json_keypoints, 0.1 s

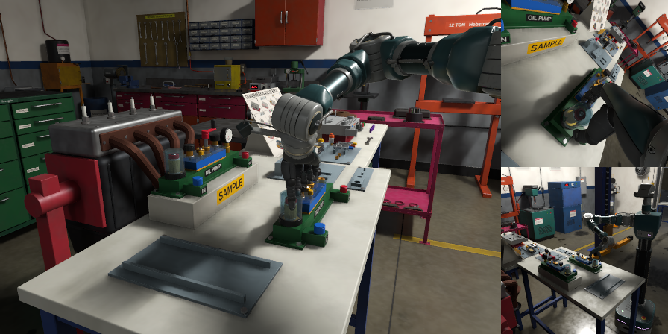R 400 -312 99, -1 -1 -100, -3 -100 1, 56, tips 13 10 124, 24 83 126, 7 81 125, -10 41 61, -22 40 55. Base. Camera 365 442 392, 16 -94 -28, -99 -17 -1
{"arm": {"points": [401.8, -310.8, 219.2, 401.5, -273.5, 98.9, 398.9, -349.9, 99.6], "thumb": [13.0, 10.3, 124.4], "index": [24.2, 82.5, 125.7], "middle": [6.6, 81.1, 125.4], "ring": [-10.1, 41.2, 61.2], "little": [-22.0, 39.9, 54.8]}, "base": [0.0, 0.0, 0.000]}

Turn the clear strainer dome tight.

{"arm": {"points": [401.8, -312.0, 220.6, 401.6, -273.9, 100.3, 399.0, -351.8, 100.9], "thumb": [13.6, 10.0, 124.3], "index": [23.9, 82.6, 125.7], "middle": [6.0, 85.8, 125.5], "ring": [-10.1, 41.2, 63.2], "little": [-21.1, 38.4, 57.3]}}
